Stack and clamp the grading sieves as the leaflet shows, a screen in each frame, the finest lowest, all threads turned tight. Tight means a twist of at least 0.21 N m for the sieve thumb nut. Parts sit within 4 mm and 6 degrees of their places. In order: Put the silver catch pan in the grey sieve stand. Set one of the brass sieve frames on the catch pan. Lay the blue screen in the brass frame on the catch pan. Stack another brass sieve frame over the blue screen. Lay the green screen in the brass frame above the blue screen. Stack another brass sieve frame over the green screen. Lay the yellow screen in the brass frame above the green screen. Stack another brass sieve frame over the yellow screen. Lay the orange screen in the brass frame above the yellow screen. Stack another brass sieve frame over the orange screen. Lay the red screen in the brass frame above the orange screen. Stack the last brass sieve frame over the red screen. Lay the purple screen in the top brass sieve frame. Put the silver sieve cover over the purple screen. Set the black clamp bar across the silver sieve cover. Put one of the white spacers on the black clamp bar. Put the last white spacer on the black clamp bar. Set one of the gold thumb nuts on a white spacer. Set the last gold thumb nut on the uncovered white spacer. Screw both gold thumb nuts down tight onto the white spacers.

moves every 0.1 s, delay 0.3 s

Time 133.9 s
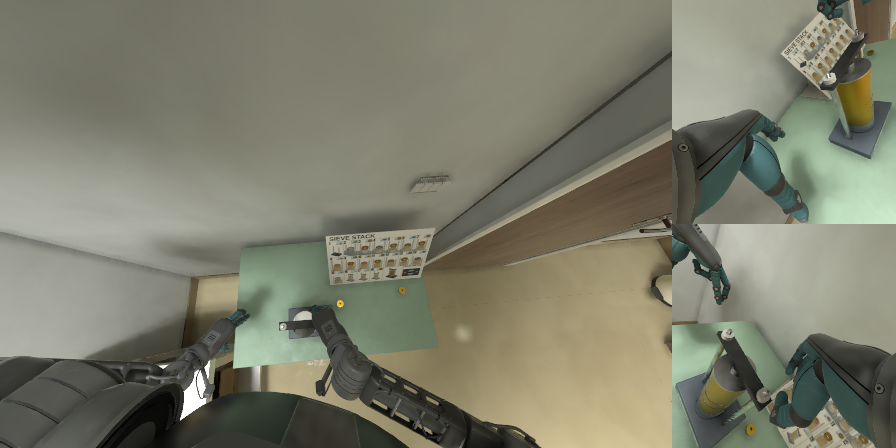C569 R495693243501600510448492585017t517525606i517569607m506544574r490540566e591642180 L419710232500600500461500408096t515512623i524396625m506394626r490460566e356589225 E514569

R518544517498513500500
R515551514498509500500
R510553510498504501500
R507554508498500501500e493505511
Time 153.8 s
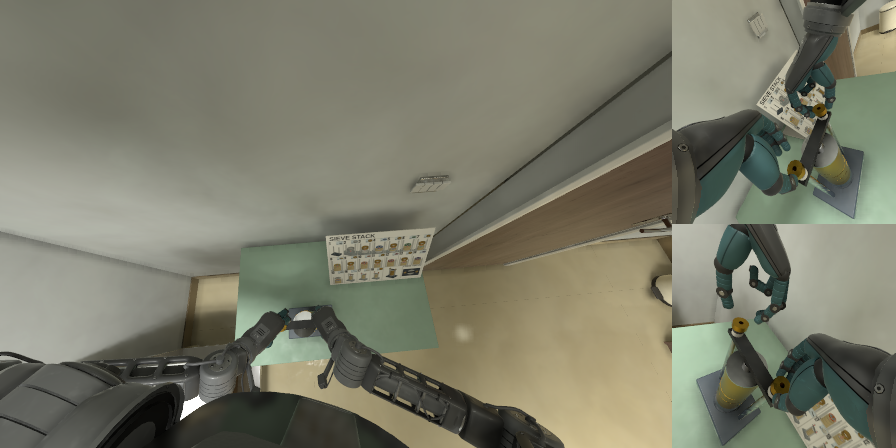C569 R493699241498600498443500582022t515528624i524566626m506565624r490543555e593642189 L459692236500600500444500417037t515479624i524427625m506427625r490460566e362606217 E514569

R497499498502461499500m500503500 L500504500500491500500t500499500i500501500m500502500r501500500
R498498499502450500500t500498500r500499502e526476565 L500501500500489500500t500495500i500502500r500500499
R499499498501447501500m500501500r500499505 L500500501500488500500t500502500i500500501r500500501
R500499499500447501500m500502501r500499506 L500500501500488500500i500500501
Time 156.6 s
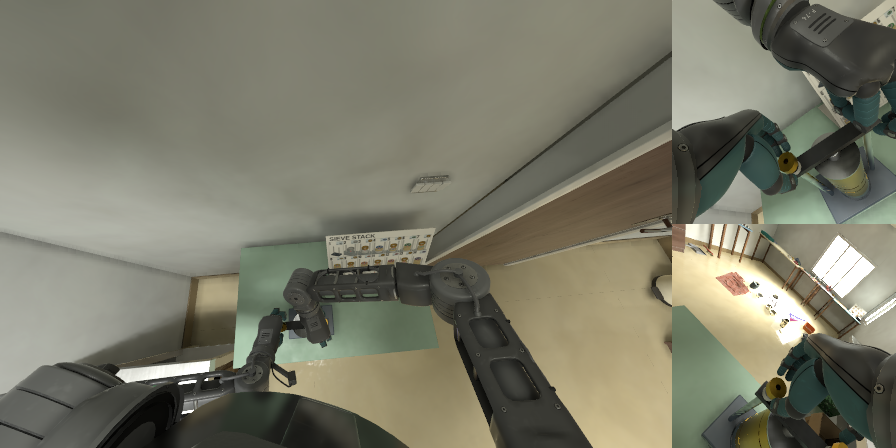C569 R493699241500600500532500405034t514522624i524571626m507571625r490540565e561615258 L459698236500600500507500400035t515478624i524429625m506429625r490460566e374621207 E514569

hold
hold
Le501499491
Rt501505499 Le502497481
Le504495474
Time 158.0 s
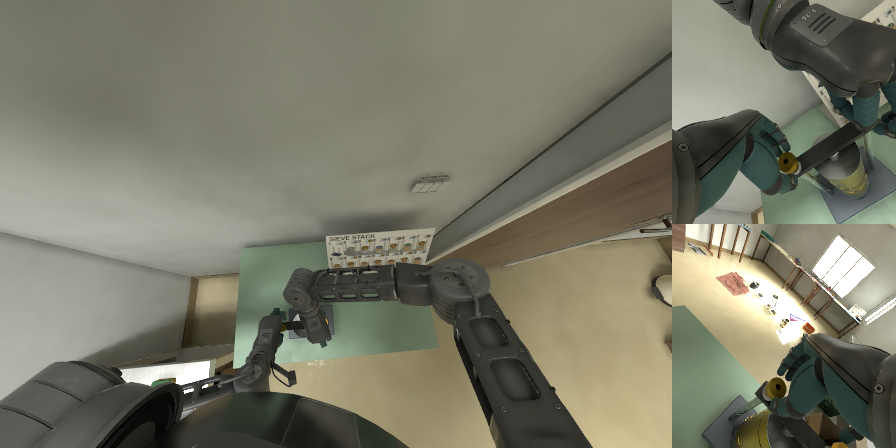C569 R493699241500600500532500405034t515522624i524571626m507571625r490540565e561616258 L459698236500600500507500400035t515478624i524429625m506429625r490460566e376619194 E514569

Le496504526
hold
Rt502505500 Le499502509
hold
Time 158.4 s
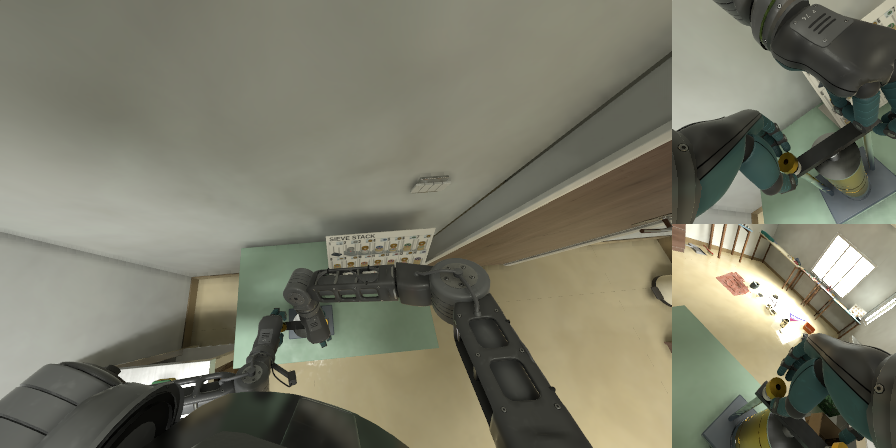C569 R493699241500600500532500405034t515522624i524571626m507571625r490540565e561616258 L459698236500600500507500400035t515478624i524429625m506429625r490460566e374621205 E514569

hold
Rt501505499
hold
R501501501e502504497
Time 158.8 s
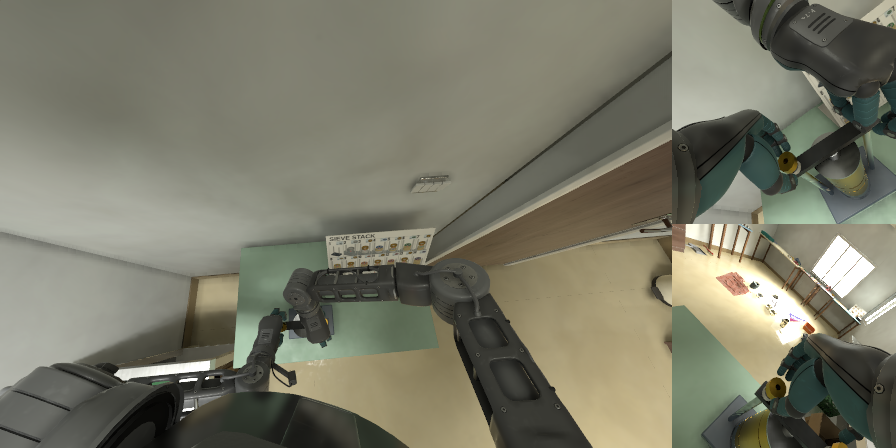C569 R493699241500600500532500405034t515522625i524571626m507571625r490540565e561616258 L459698236500600500507500400035t515478624i524429625m506429625r490460566e374621207 E514569

R502501504e503506495 L502500499
R502502504t500502500i500494500m500495500r500500501e503506495 L502499499t500496500i500504500m500504500
Rt501500500
Rt500499500m500494500 Lt500496500m500504500
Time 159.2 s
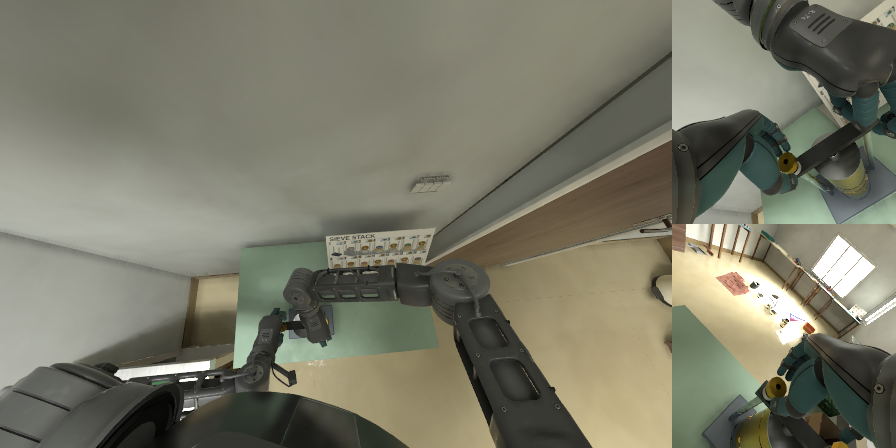C569 R493699242500600500532500405033t515524624i524571626m507571625r490540565e562617257 L459698236500600500507500400035t515478624i524429625m506429625r490460566e374622207 E514569

Rt501507499i500498499m500498499r500500499 Lt500496500i500504500m500504500
Rt502519496i499493498m499493497r500500497 Lt500501500i500499500m500499500
Rt502525493i499490497m499491496 Lt501489497i499504499m500505498r500500498
Rt502519495i499491498m500494498r500500497 Lt502477493i499510497m500510496r500500497
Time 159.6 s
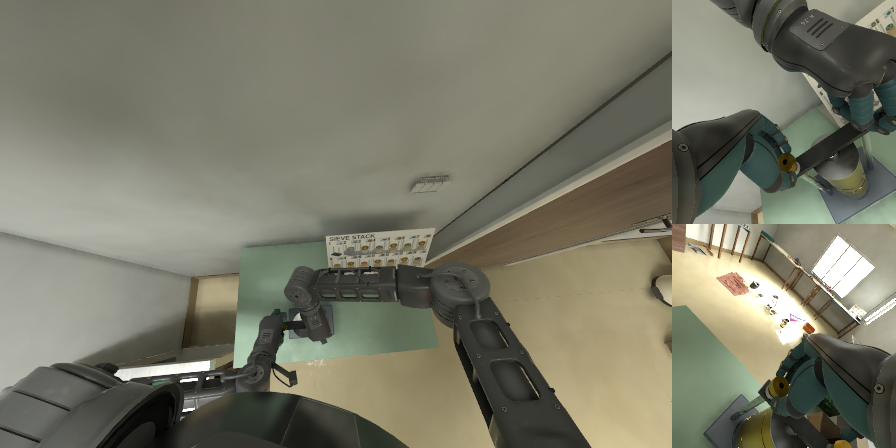C569 R493700242500600500532500405027t515524624i524566626m507565625r490540566e562618257 L460698236500600500507500400026t515474624i524433625m506433625r490460566e374622207 E514569

Ri499490497r500500497 Lt503471490i498514496m499514495
R501499499500511500500i498491497 L500500500500511500500t502474490r500500497
R501499500500530500500t502516496i498492498m500497499r500500497 L500500501500531500500t502474490i498513496m499514495r500500497
R501499500499548499500t503513496i499495498m500498499r500500497 L500500501500548500500t501476492i499512497m500512496
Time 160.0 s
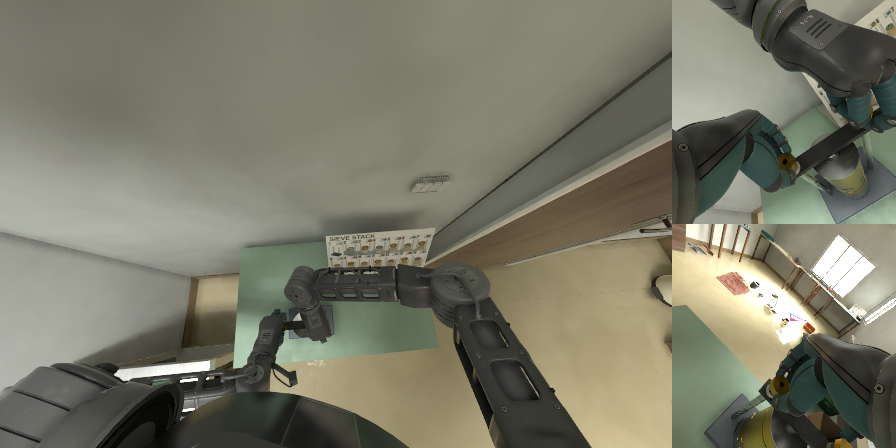C569 R493700243500600500531500405021t514527624i524565625m506563624r490540562e562618257 L459698236500600500507500400022t516471624i524434625m506434624r490460564e374622207 E514569

R501499499499557499500t504511497m500499499e552509478 L499500501500557500500t500478493i499511497m500511496r500500497
R502499499499560499500t504509498i499496499m500500499r500501497 L499500500500559500500t500480494i499509498m500509497
R502498498499559499500t504509498 L499501500500559500500t500484495i499507498m500507497r500499497
R502498497499554499500t505513497i499494498m499497499 L499500501500554500500t499488497i499505499m501505499r500499497
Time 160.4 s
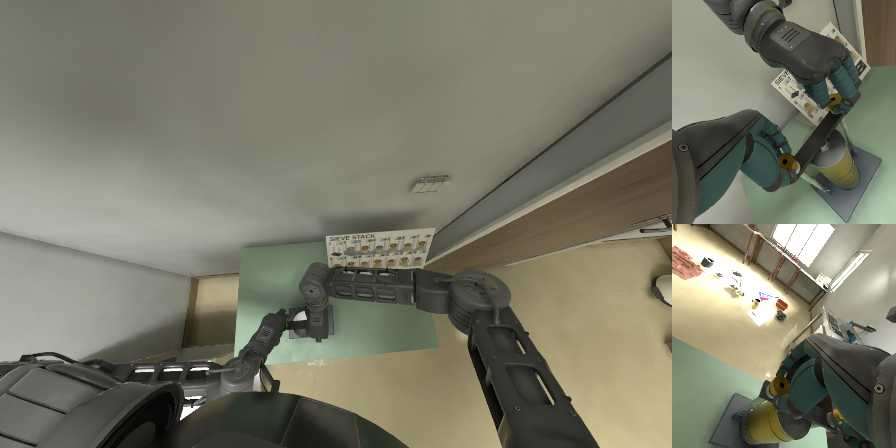C569 R493700243500600501476501403022t513527624i524565625m506563624r490541559e576621251 L459698236499600500452500412022t516471624i524435625m505435625r490460561e365611221 E514569

R501498497499545500500i499493498r500501499 L499500501500544500500t499491498i499504499m501505499
R501498497499537500500t505515497i499492498m500495499 L499500501500535500500t498491498i499505499r500499498
R500498497499533500500t506514497r500502499 L500501502500532500500
R500498496499532500500 L500501502500531500500t498491498m500505498r500499499
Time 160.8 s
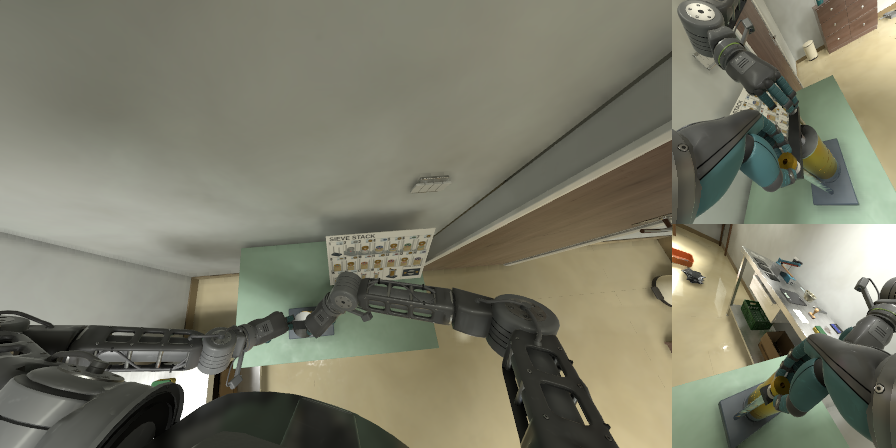C569 R493700242501600501417501444023t513527624i524565625m506564624r490542556e594623239 L459698236499600501405500468023t516472624i524434625m506434625r490459557e361599236 E514569

R500498496499531500500t506511497i499493498m500496499 L500501502500531500500t498492498i499504499r500499499
R500499496499531500500t506510498i499495499m500497499 L500501502500530500500
R500499497499530500500t506508498m500498499 L500501503500530500500t498492498
R500499497499532500500t506507498i500496499 L501501503500532500500t498491497e516500533
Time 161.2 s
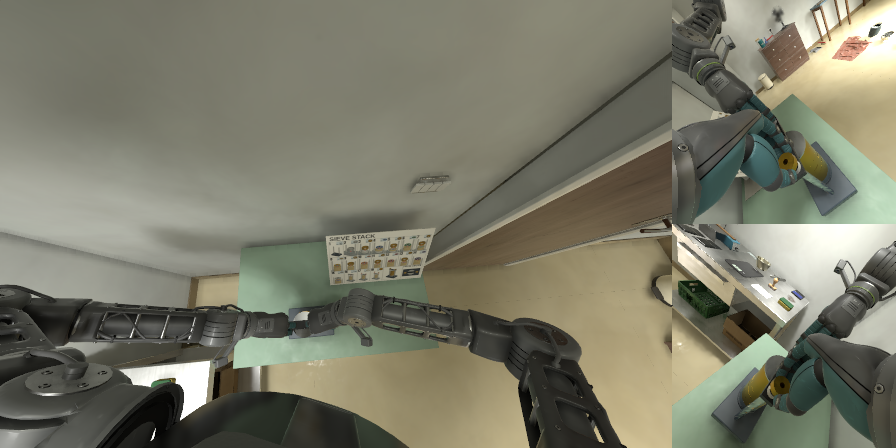C569 R494700242501600500401501485022t513528624i523566625m506564625r490544555e600627228 L459698236500600500401500511024t516472624i524434625m507434625r490458556e362597246 E514569

R499499497499538500500t506506499m500499500r500499501 L501501503500537501500t498490497i500506498
R499499497500543500500i499495499m500498500r500499502 L501501503500542501500t498489497m499506498
R499499498500548499500t503509498i499494499m500496499r500499501 L502502502500548500500t498487496i499508498m499507497
R500500500500555499500t503510498m500495498 L502502502500555500500t498485496i498508498m500508497
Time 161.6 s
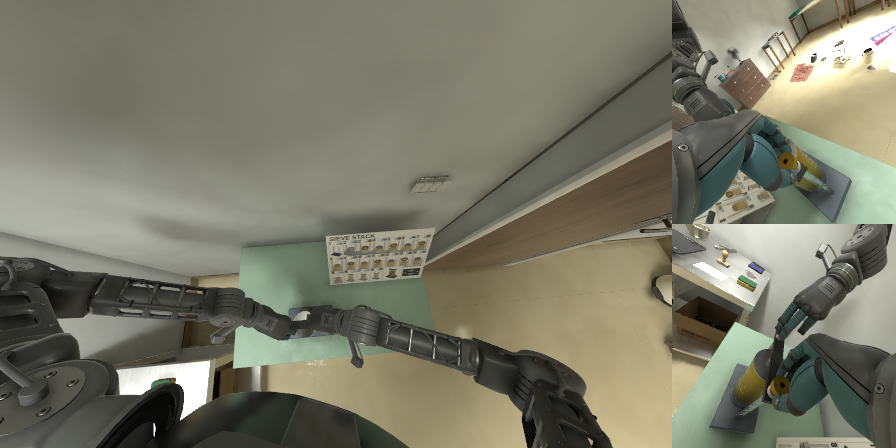C569 R493700242500600500405500530023t515527624i524566625m506565625r490543556e601634210 L459699236500600500415500553024t517472624i524433625m507434625r490457555e368597258 E514569

R500500500500559499500t502509498e453521433 L502501502500558500500t498484495i498509498m500508497
R500501500500558499500i499496499m500496499r500501499 L503501502500557501500t498483495m500509497
R500500500500544499500t501504499i499498499m500498499 L503501502501544501500t499492498i499505499m500504499
R501500499500524499500t499500500i499500500m500500501r500500501 L502501502501524500500t501500500i501500500m500501500
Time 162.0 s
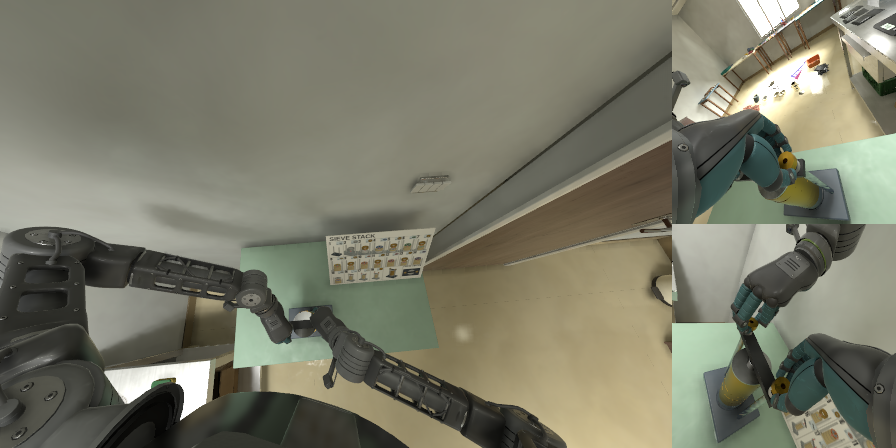C569 R493699241500600499440500580023t516527624i524565626m506565625r490542557e594642189 L459699237500600500462500593023t516471624i524434625m506434625r490457555e377601269 E514569

R501500500500509499500t500498500i500502500m500502500r500499501 L502501502500509500500t500503500i500498500m500498500
Rt500495500i500504500m500504500 L502501502500502500500t500504500i500497500m500497500
Ri500504500m500504500
Rm500503500
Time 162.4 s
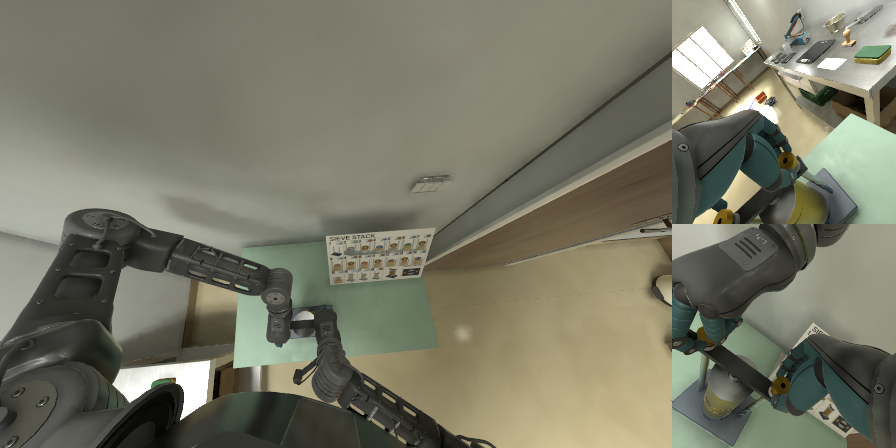C569 R492699241500600500487500599025t516526624i523566626m506566625r490543557e577646172 L459699237500600500512500599025t517472624i525432625m506433625r490457555e391605280 E514569

Ri500503500r500499503
R500500500500489500500m500501500r500499505 L499500500500490500500
R500500499501471501500t499500500i500501500r500498506e533494524 L498500499500472500500e474491485
R500499500501454501500r500499505 L497499499500455500500
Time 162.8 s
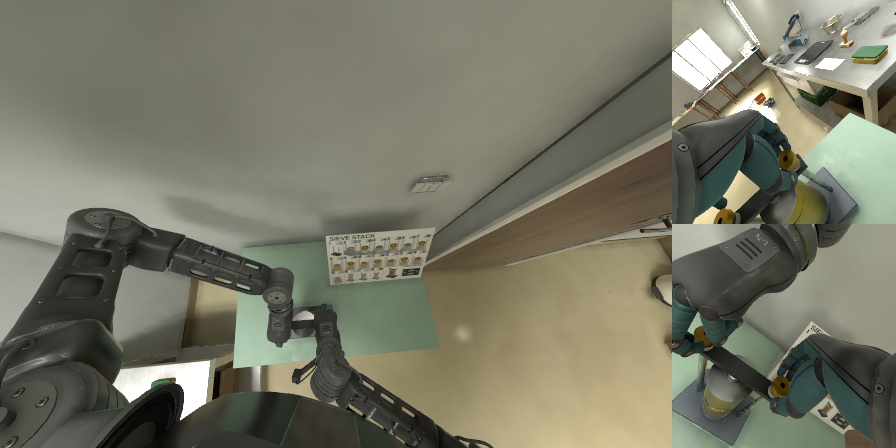C569 R493699241500600500487500599033t516522624i523571626m506570625r490542558e576646172 L459699237500600500512500599031t517475624i524429625m506430625r490457555e392606280 E514569

R501498499501445501500r500499504 L498499500500447500500t499501500m500499500r500501503
R500498499500443501500e545479566 L498499500500445499500r500501504
R500499500500445502500 L499499499500447499500r500501505
R500500501500450502500r500500501 L499499499500451499500t499501500r500501504
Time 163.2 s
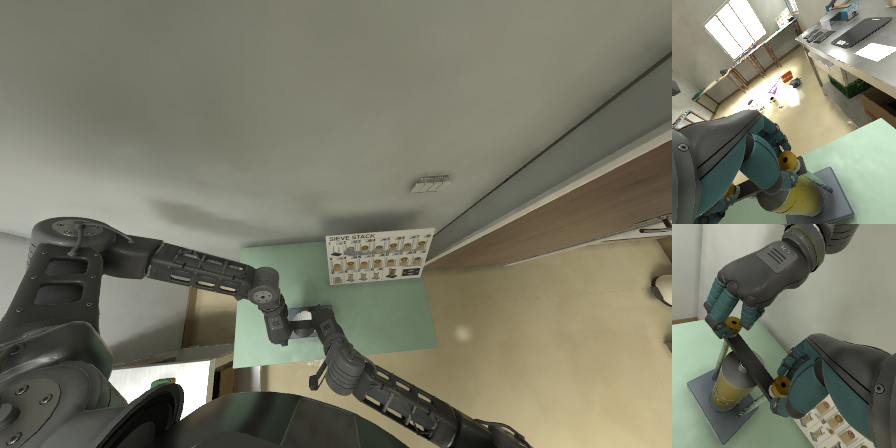C569 R493699241501600500446500584034t515522624i523572626m506571625r490540564e587644181 L459699237499600500469500595030t517475624i524430625m506430625r490457555e383603274 E514569

R501499500499457502500 L500500499500459499500r500501503
R501499500499464501500 L500500498499466499500
R500499500500467501500 L500500499499469499500i500499500r500501502
R499500499500468501500 L500499498500470500500t500501500r500501503
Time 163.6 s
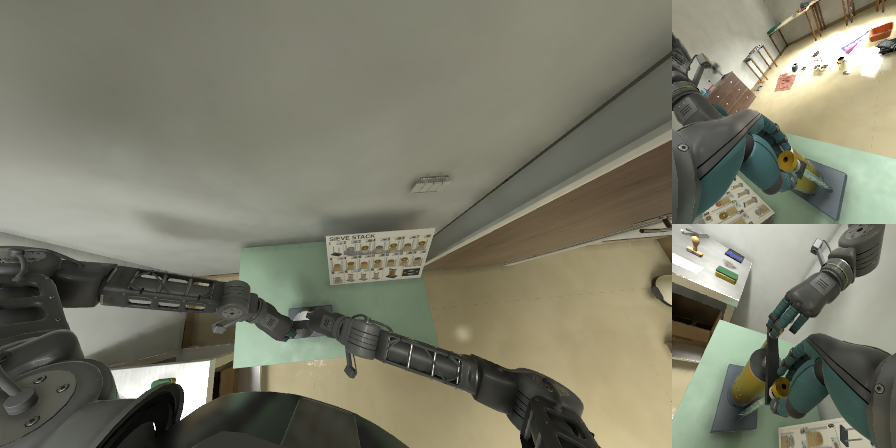C569 R493699241500600501402500520034t515522624i523572626m506571625r490540566e602633213 L458699237500600500411499546032t515476624i524430625m506429625r490459561e367597256 E514569

R500501500500469500500 L500500498500470500500m500499500r500500503
R499500501499469500500 L500500499500470500500t500501501
R499500500499469501500 L499501499500469500500r500500502
R499500500500464501500 L500501499500465500500r500500501
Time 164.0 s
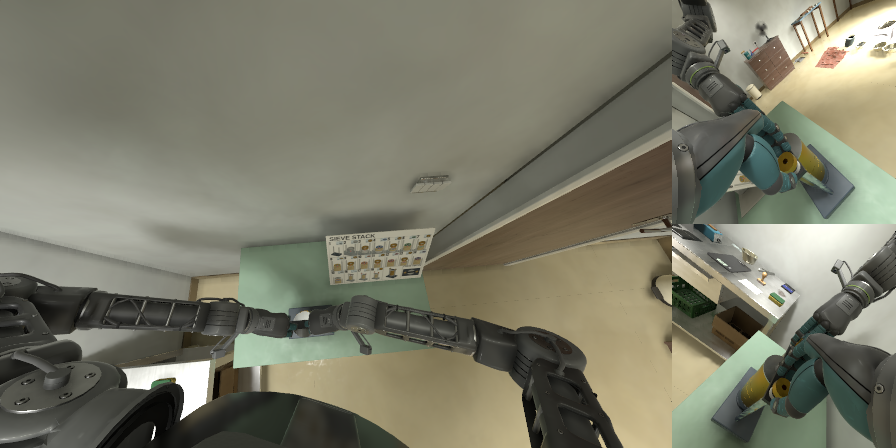C569 R494699241500600501402500481034t515522624i523572626m506571625r490540566e601627227 L459699236500600500400500510033t515477624i524429625m506429625r490460564e363597248 E514569

R500500500500458501500 L501500499500459500500e500514473
R499500501500453501500 L501499499500454500500
R499500501500448501500 L502500500501449500500
R499501499501445501500t500505500i500494500m500495500e450492529 L502501499501445500500t500494500i500505500m500505500
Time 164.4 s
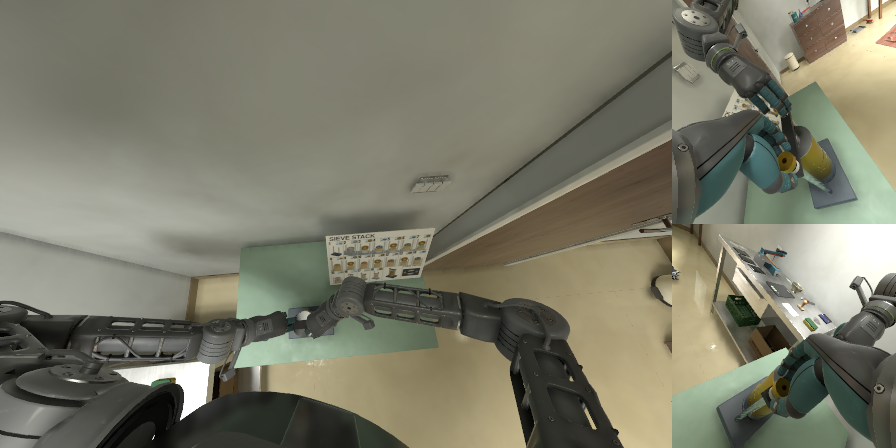C569 R494700242500600500427500432034t515522624i523572626m506571625r490540566e591621243 L459699236499600499410499457034t515478625i524429625m506428625r490460566e361601235 E514569

R498501500501446501500 L501500500501446500500
R499501501501454501500t500501500i500494500m500495500 L501500500500455500500i500505500m500505500
R498500499500473500500t500505499i500498499m500499499 L500500499500473500500t500497499i499500500m500500499
R500500500500490500500t501512497i500495498m500497498r500500497 Lt501492498i499502499m500502499r500500499
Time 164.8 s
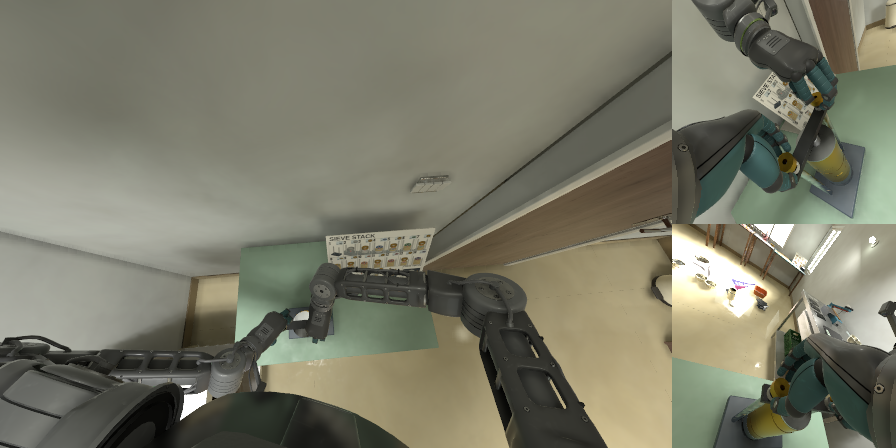C569 R494700242500600500492500400028t515524625i523567626m506567625r490540566e572618254 L459698236500600500462500407027t515474625i524432625m506432625r490460566e366613219 E514569

Rt502520494i499492497m500494497 Lt502486496i499505498m500505498r500500497
R500500500500506500500t502521494i499491497m500493497r500500497 L501501500500506500500t502482495i499508498m500507498
R500500499500522499500t502520494i498490497r500500497 L501500500500522500500t503481494i499509498m500507497r500500497e489486523
R501499498500539499500t502521494i498488497m500493498r500500497 L501500500500538500500r500500497
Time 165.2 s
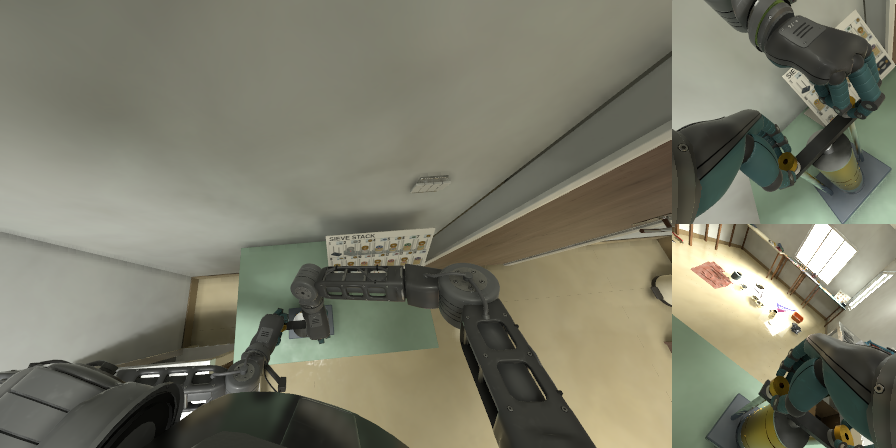C569 R493700243500600500516500401023t515527624i524566625m506564624r490540564e566618256 L459698236500600500485500401024t514472624i524433625m506433625r490460565e369617213 E514569

R501499499499550499500r500500497e547505481 L500500500500548500500i499509498m500507498
R501499498499555499500t503520494i499489497m500494498r500500497 L501500499500551500500r500500497
R501499498499555499500t504519495i499492498m500495499 L500500499499552500500t501482495r500500497
R502499498499553500500t504515496i499493498m500497499r500501497 L500500499499550500500
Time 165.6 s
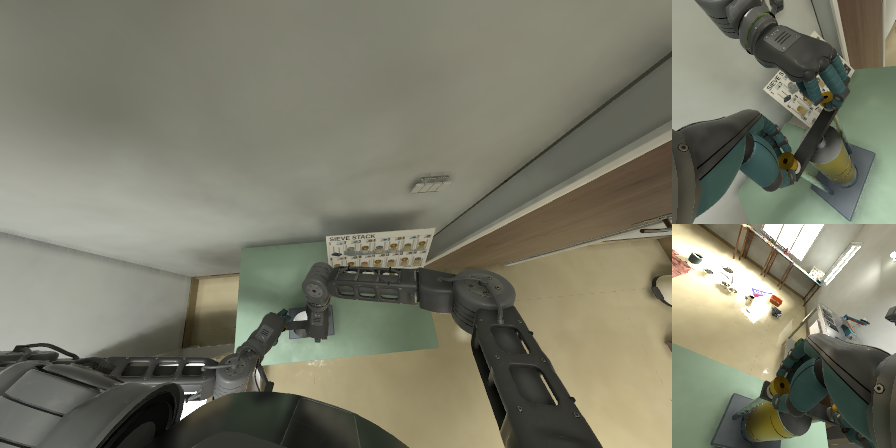C569 R493700242501600501481501402022t514527624i523565625m506563624r490540561e573619254 L459699236500600500452500412023t515471624i524434625m506434624r490460561e366612220 E514569

R501498497499545500500t505512497i499495498 L500500499499543500500t501484496m500506498r500499498
R501499497499538500500t505510498i499495499m499498499 L500500499500535500500t501486496i499508498r500499498
R501499497500535500500t506508498i499496499r500501499 L500500500500531499500t501488497i499507498m500505498
R501499497500534500500 L500500500500531500500t501489497i499506498m500504498r500499499
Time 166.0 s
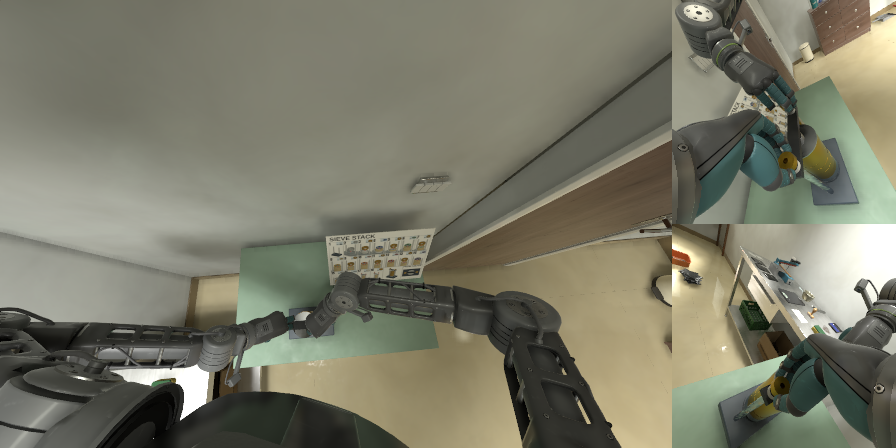C569 R494700242500600500416500446022t512527624i524565625m506564624r490541557e594622241 L459699236499600500404499471023t515471624i524433625m506434625r490459558e361599237 E514569

R500499497499532500500r500502499 L500500500500530500500t500490497
R500499497499531500500t505509498i499494498 L500500500500530500500m500504499r500499499
R500499497500533499500t505512497i499493498m500495498 L500500500500530500500t500488497r500499499
R500499498500536499500t505513497i499492498 L500500500500534501500t500486496i499508498m499506498
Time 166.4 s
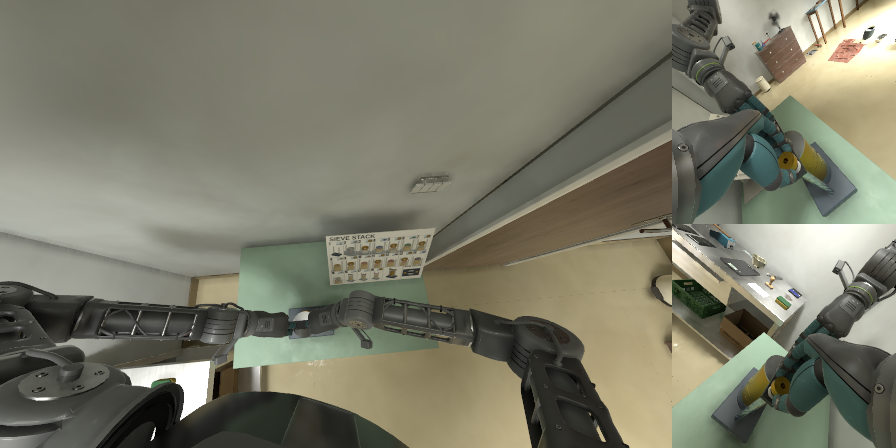C569 R494700242500600500401500489023t514527624i523566626m505565624r490542556e601626228 L459699236500600500401500514023t515472624i524433625m506434624r490458556e363597248 E514569

R500499498500540500500t505514497i499491498m500493498 L500500500500538501500t500485496i499509498m499507498
R500499498500544500500 L500500501500542501500
R499500498499550499500 L500501501500547501500e530510536
R499500498499553499500t503511497i499492498m501495498 L501501501500550501500
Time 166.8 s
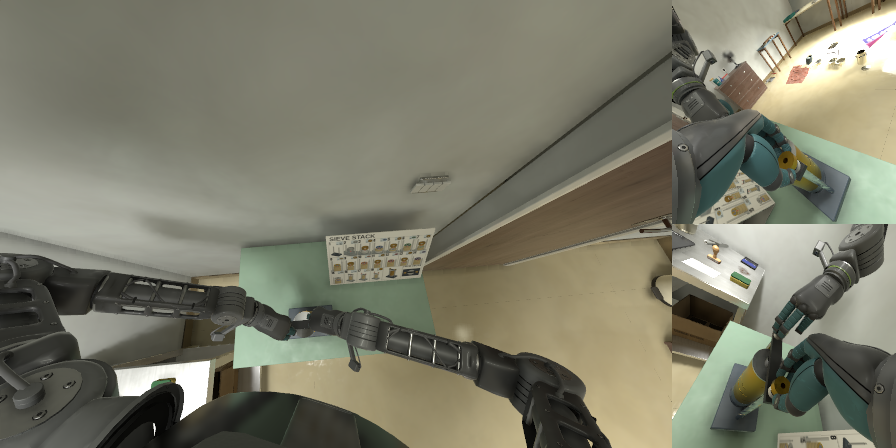C569 R493700242501600500404501529022t515528624i524566625m505565624r490543556e602632215 L459699236500600500414500552023t515471624i524433625m506434625r490457556e367597256 E514569

R499500498500553499500t503509497i499494498e458519442 L501500501500549500500t499487497
R500500498501542499500t502505499i499496499m500498499 L500501501500539500500t500493498i499505499m500504499
R500500499501524500500t500501500i500499500m499499500 L500501501500522501500t500499500i500501500m500501500
R500500499500501500500t500498500i500502500m499501500 L500501501500500501500t500502500i500498500m500498500
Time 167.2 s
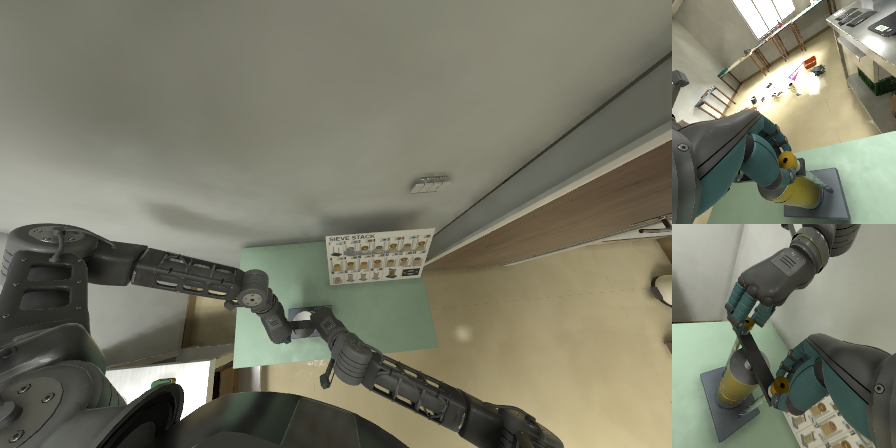C569 R493700241500600499451501587022t515528624i524566626m506565624r490543556e589644184 L459699237500600500471500596023t515471624i524433625m506434625r490457555e381602273 E514569

R499500499500476500500t500496500i500503500m500503500 L500501501501477500500t500504500i500496500m500496500
R499500499501458501500t500495500i500504500m500504500 L499500500501460500500i500496500m500496500
R500499500501449501500e543481557 L499500499500451500500
R501498500500448501500i500502500m500502500 L499499499499450499500t500503500i500501500m500499500r500501503
